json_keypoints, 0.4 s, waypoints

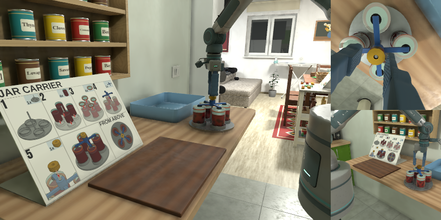R 485 -443 157, 0 0 -100, 30 -95 0, 42. Base. Camera 346 700 361, 29 -92 -25, -95 -30 0
{"arm": {"points": [484.7, -442.5, 276.7, 475.5, -413.3, 156.7, 493.8, -472.3, 156.8]}, "base": [0.0, 0.0, 0.000]}

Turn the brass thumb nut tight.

{"arm": {"points": [444.0, -406.3, 337.2, 432.4, -369.5, 217.1, 455.5, -443.8, 217.3]}, "base": [0.0, 0.1, 0.000]}
